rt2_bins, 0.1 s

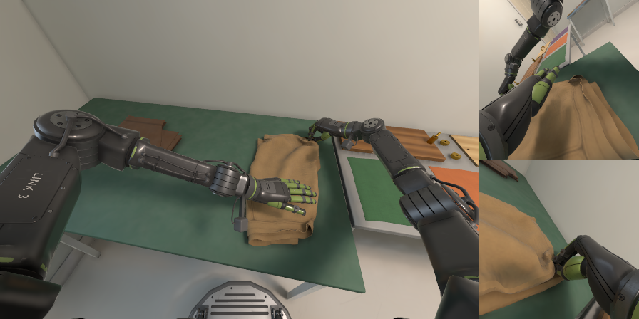R 680 -305 792, 29 25 -92, 69 61 39, 0, tips 13 39 125, 25 49 125, 5 53 126, -10 43 56, -22 42 51. L 356 -121 799, 5 -27 -96, -12 95 -28, 30, tips 56 -104 74, 27 -143 97, 4 -154 101, -18 -145 97, -39 -121 87. Base. Head 0 48. Camera 102 -2 1308, 67 0 -75, 0 -100 0

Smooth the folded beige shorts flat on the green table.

0 128 128 128 128 128 128 255 128 128 128 128 128 128 128 128 128 128 128 128 128 128 128 128 129 121 126 127 128 177 127 128 128 128 128 128 128 128 128 128 128 128 128 128 128 128 128 128 128 128
